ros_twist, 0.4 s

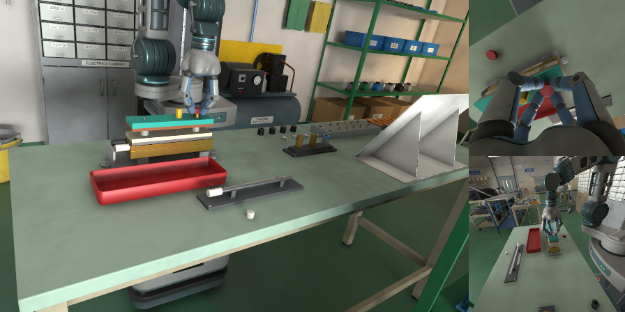R 395 -98 147, 0 0 -100, 92 39 0, 23, tips 0 -20 155, 21 0 156, 0 21 157, -21 0 156. Base. Camera 1212 -485 404, -77 50 -40, 49 86 14

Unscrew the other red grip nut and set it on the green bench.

twist: {linear: {x: 0.000, y: 0.000, z: 0.000}, angular: {x: -0.01, y: 0.00, z: 2.21}}
gripper: {position: 0.008}
thumb: {thumb_x: 0.000, thumb_y: 0.000, thumb_z: 0.000}
index: {index_x: 0.000, index_y: 0.000, index_z: 0.000}
middle: {middle_x: 0.000, middle_y: 0.000, middle_z: 0.000}
ring: {ring_x: 0.000, ring_y: 0.000, ring_z: 0.000}
cmd_vel: {linear: {x: 0.000, y: 0.000}, angular: {z: 0.000}}
